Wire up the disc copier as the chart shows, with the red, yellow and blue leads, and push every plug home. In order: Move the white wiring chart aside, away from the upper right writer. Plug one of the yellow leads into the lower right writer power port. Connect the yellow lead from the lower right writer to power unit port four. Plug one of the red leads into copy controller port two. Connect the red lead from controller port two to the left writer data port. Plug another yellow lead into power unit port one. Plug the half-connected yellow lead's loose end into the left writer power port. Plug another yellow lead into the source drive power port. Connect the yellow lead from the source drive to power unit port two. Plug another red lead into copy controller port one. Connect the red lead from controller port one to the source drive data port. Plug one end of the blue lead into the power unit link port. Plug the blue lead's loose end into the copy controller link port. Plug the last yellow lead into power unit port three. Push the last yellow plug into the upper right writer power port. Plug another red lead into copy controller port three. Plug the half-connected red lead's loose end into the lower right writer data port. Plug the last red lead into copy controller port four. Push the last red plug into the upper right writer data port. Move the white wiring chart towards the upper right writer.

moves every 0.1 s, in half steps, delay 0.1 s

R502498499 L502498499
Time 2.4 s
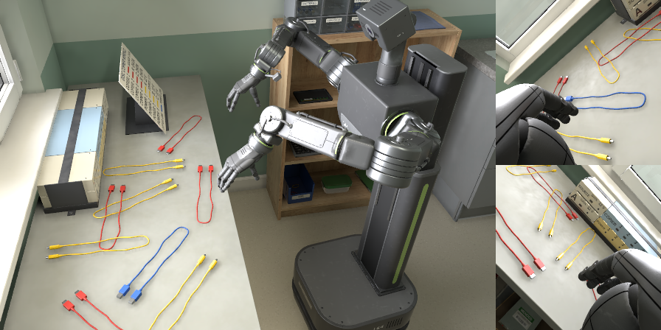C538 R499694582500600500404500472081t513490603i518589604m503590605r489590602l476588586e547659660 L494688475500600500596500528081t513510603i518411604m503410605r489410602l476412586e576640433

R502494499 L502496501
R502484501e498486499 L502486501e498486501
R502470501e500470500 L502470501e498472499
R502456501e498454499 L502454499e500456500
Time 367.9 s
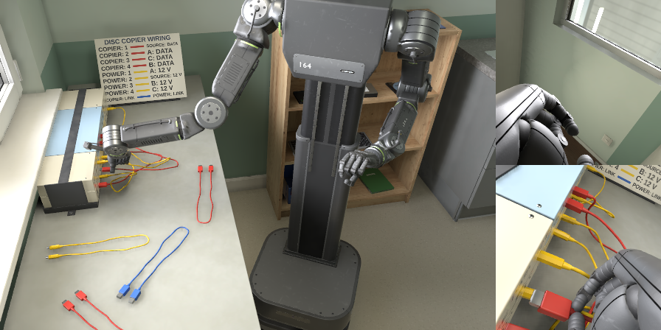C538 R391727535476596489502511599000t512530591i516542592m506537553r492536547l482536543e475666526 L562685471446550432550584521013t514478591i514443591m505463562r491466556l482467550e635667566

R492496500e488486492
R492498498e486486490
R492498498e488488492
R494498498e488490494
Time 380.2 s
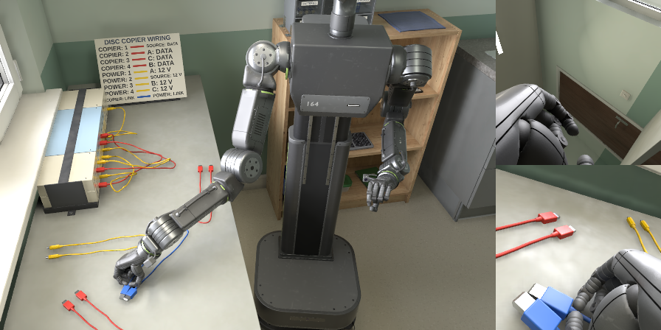C538 R420746434492594467403500525000t515530590i516544591m505536560r492534553l482533548e496694500 L586713473466550420543584534013t514478591i514443591m505463562r491466556l482467550e630694584

R502486501t502517490m500500497r500500498l500500498
R502476501t502518489i503484488r500500498l500500498
R501468502m500500497r500500498l500500498
R501462502
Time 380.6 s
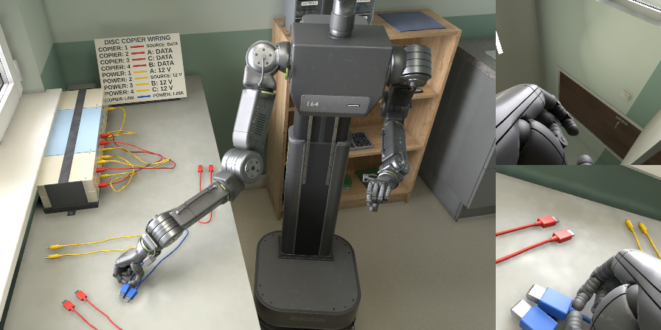C538 R420743434492594467403500525000t515530591i516544592m505537557r492534550l482533546e497694500 L585713473466550420543584534013t514478591i514443591m505463562r491466556l482467550e630694584

R499462502i504483487m500500498r500500498l500501498
R499472502
Rm500501498r499501498
hold
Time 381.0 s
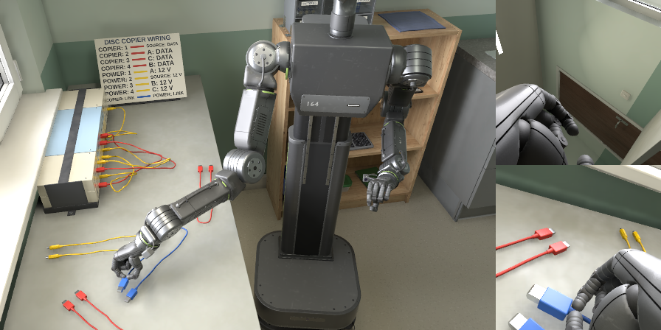C538 R420737434492594467403500525000t515530591i516544592m505537554r492534548l482534544e498694499 L586712473466550420543584534013t514478591i514443591m505463562r491466556l482467550e630694585

hold
R506478514500504500500
R510460532500508500500
R509448565500514500500
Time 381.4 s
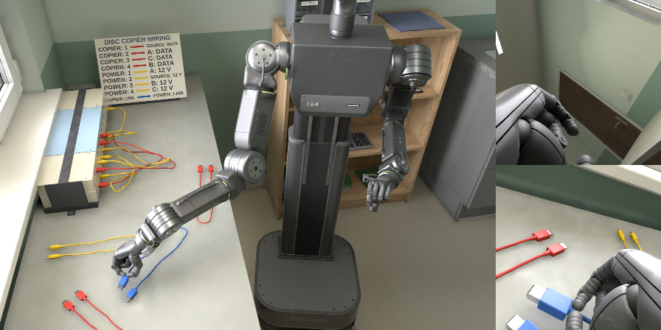C538 R420735436491594467403500526000t515530591i516544592m505538553r491535547l482534543e499695499 L585713473466550420543584534013t514478591i514443591m505463562r491466556l482467550e630694585

R504448592500518500500
R496456611500520500500
R492464618500522500500e517532550
R489472622500522500500e504534561
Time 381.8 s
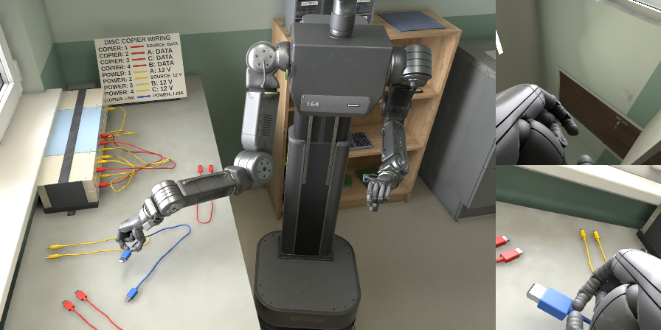C538 R420726452488594467407500536000t514530591i516544592m505538553r491535547l482534543e505699504 L586712473466550420543584534013t514478591i514443591m505463562r491466556l482467550e630694585

R487476623500522500500e500532560
R486478625502522501500e502526552
R485482624502522501500e504520545
R485484624502522501500e509514534
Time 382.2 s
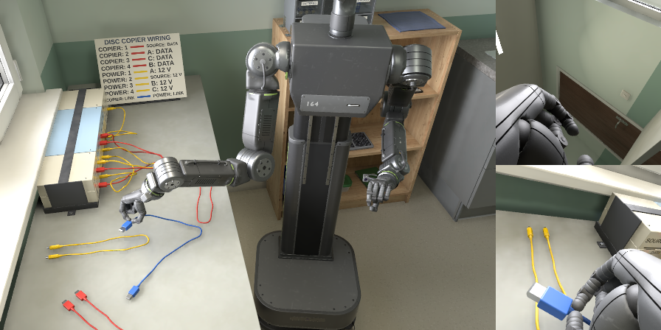C538 R418722474483594469413500549000t514530591i516544592m505538553r491535547l482534543e506705515 L585712473466550420543584534013t514478591i514443591m505463562r491466556l482467550e630694584

R483486624500522500500e513510522
R483488624501522498500e510506515
R483490624502522499500e505504514
R481492623502522501500e500504515
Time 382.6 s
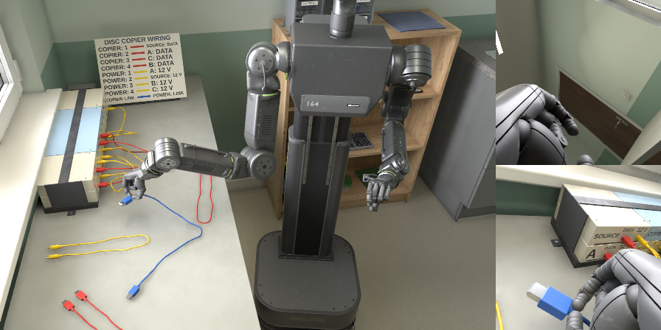C538 R414720497480594472420501560000t514530591i516544592m505538553r491535547l482534543e508707520 L586712473466550420543584534013t514478591i514443591m505463562r491466556l482467550e630694584

R480494625502522501500e494506515
R478496625502522501500e487506517
R478496625502522501500e482504514
R476496624502522501500e479496494
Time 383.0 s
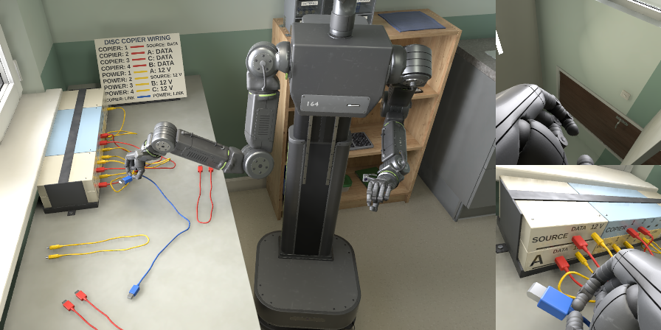C538 R410719519476594475429501570000t514530591i516544592m505538553r491535547l482534543e507708523 L586712473466550420543584534013t514478591i514443591m505463562r491466556l482467550e630694584

R477498622500522500500e473488472
R477500622500522500500e462480456
R477502622502522501500e450474455
R477506622502522501500e441478473
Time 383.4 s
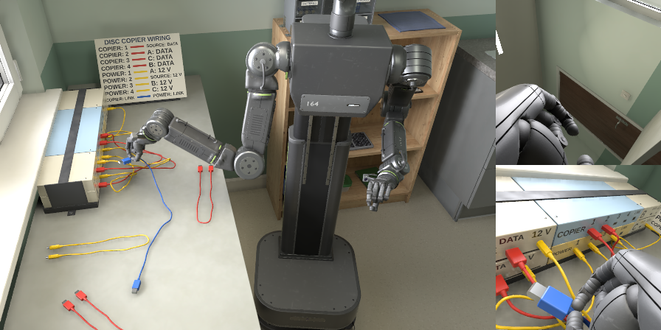C538 R406719542473594478438501579000t514530591i516544592m505538553r491535547l482534543e502706520 L586712473466550420543584534013t514478591i514443591m505463562r491466556l482467550e630694584

R475508620502522501500
R473508621502522501500
R471506621502522501500
R471508621502522501500
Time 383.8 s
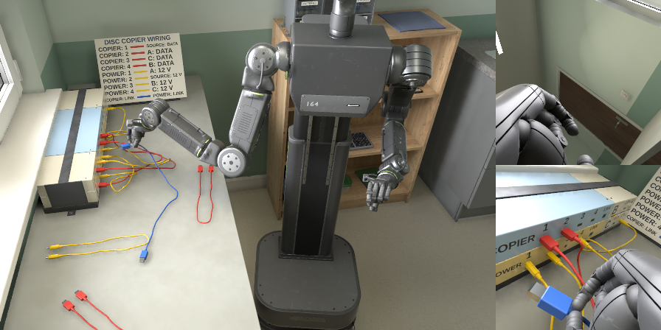C538 R401720564470594482450501586000t514530591i516544592m505538553r491535547l482534543e492704519 L585712473466550420543584534013t514478591i514443591m505463562r491466556l482467550e630694584

R469512620502522501500
R468516618500522500500
R464518617500522500500
R462524614502522501500
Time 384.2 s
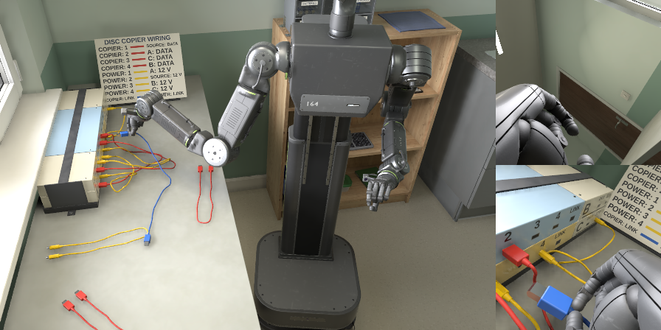C538 R395723586468594486462501592000t514530591i516544592m505538553r491535547l482534543e481703530 L585712473466550420543584534013t514478591i514443591m505463562r491466556l482467550e630694584

R457530611502522501500
R451538603502522501500
R448546591502522501500
R451550563502518501500
